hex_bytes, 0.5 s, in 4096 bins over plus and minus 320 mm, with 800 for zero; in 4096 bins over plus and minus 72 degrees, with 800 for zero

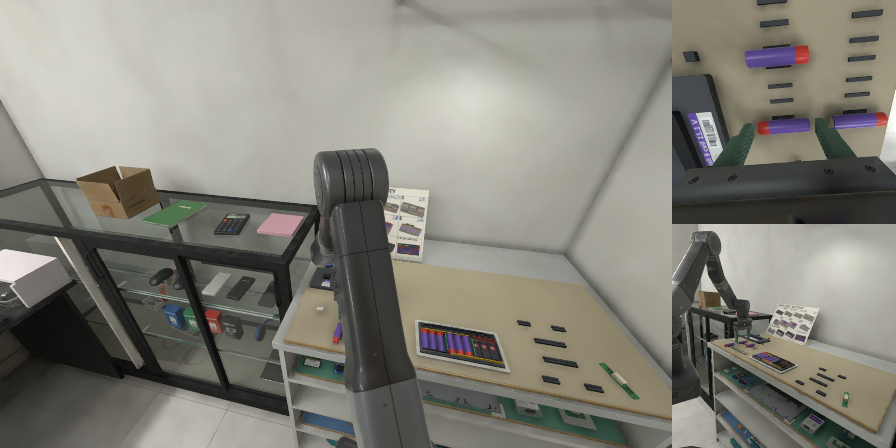R 28 664 617, 0 100 0, -21 0 -98, 77. Base. Camera 1552, 0 50 87, 100 0 0

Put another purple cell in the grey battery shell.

8168017AE800800800853800800800
